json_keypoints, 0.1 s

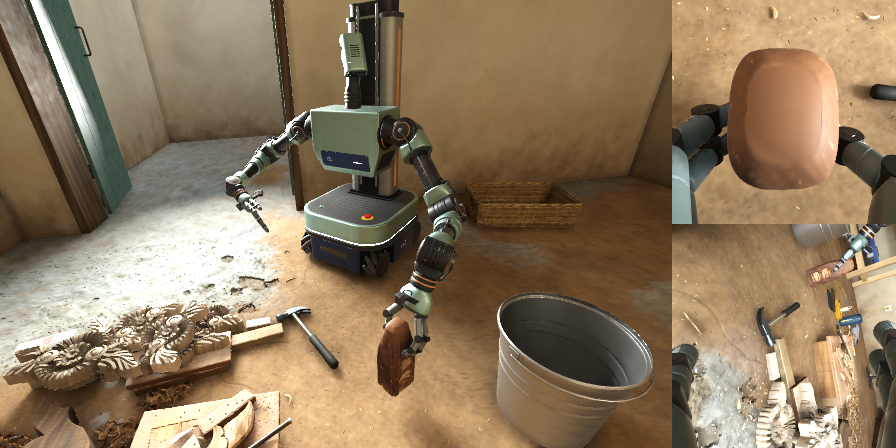R 390 -236 258, 19 90 -40, 43 29 86, 126, tips 0 -75 146, 12 74 147, -12 74 147. L 612 487 191, 48 -14 -87, -29 -96 0, 52, tips 0 33 145, 12 -35 146, -12 -36 146. Camera 1156 739 805, -71 -55 -44, -59 80 -5
{"right": {"points": [367.5, -344.0, 305.7, 358.9, -257.0, 195.6, 421.7, -215.2, 320.8], "thumb": [0.0, -74.9, 145.6], "index": [11.5, 73.6, 146.7], "middle": [-11.5, 73.6, 146.7]}, "left": {"points": [554.4, 504.5, 295.2, 601.5, 453.0, 191.2, 622.0, 521.7, 191.2], "thumb": [0.0, 33.1, 145.0], "index": [11.5, -35.1, 146.4], "middle": [-11.5, -36.3, 146.2]}}

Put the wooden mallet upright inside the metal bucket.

{"right": {"points": [367.5, -344.1, 305.4, 358.9, -257.0, 195.5, 421.7, -215.4, 320.7]}, "left": {"points": [550.7, 510.9, 344.1, 601.0, 467.7, 240.1, 615.9, 522.7, 240.0], "thumb": [0.0, 4.4, 135.1], "index": [11.5, -12.2, 141.2], "middle": [-11.5, -12.9, 141.2]}}
